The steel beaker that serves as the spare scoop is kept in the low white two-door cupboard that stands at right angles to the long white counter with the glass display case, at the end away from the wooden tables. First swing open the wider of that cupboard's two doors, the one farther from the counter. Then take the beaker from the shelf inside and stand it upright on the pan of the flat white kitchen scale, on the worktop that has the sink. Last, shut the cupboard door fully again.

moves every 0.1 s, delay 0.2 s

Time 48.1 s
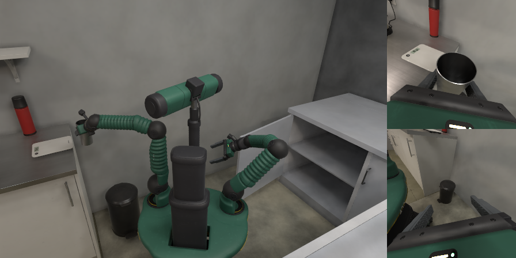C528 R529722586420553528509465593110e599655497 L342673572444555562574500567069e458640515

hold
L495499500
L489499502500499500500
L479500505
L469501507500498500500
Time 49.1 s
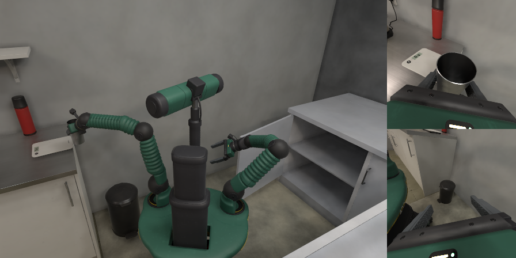C528 R529722586420553528509465593110e599655497 L325674577442555560572500570069e439641513

L452502511501497501500
L453502511500497501500
L455502511500497501500
L462505509501497501500
L470508507
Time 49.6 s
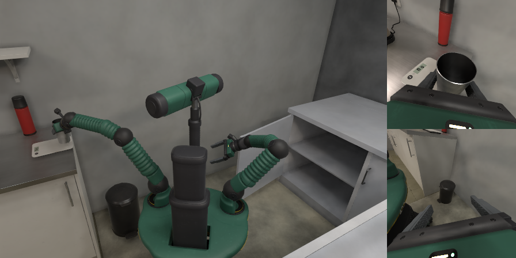C528 R529722586420553528509465593110e599655497 L301676583440556557569500573069e414651517

L480510504
L489511502500499501500
L496510499
L501507499
L502503498
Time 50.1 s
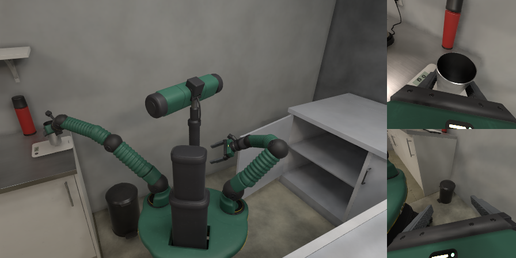C528 R529722586420553528509465593110e599655497 L286682587438555556567500575069e401662523

L501501499
L501499499
L501499499
hold
hold
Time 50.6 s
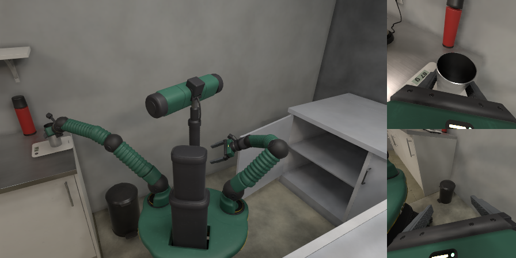C528 R529722586420553528509465593110e599655497 L286685587437555555566500575069e401662522

L501499499500500500532
hold
hold
hold
hold
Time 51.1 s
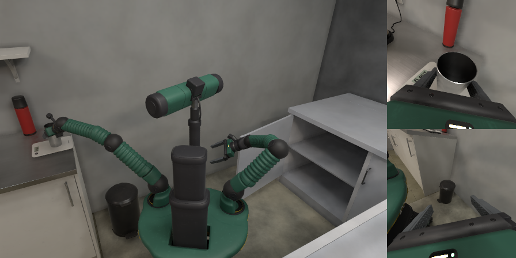C528 R529722586420553528509465593110e599655497 L286685587437555555566500575088e401661522

hold
L503496497
L507492494
L514486487e512487487
L523480480
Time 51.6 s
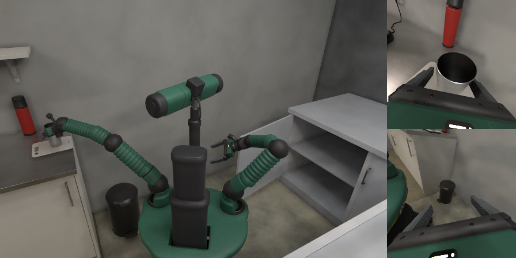C528 R529722586420553528509465593110e599655497 L286685587437555555566500575101e401661522

L531477473500501499500
L538479468499503498500
L542482464498504497500
L544485462497504497500
L544486463497505496500
